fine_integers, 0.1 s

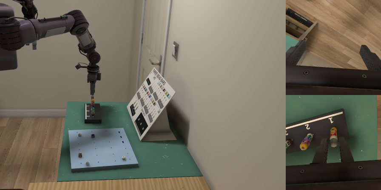R 563 -15 119, 0 0 -100, 61 79 0, 22. L 351 374 320, 0 0 -100, 0 100 0, 110. Base. Camera -267 -1477 764, 59 72 -36, 79 -61 8
56307,-1484,11869,10161,29687,-55,2188,35057,37428,31957,0,-31392,28,11000,0,0,0

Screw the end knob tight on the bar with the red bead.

56294,-1478,11837,10164,29687,-60,988,35045,37419,31958,1,-31403,17,11000,-8,-16,-1
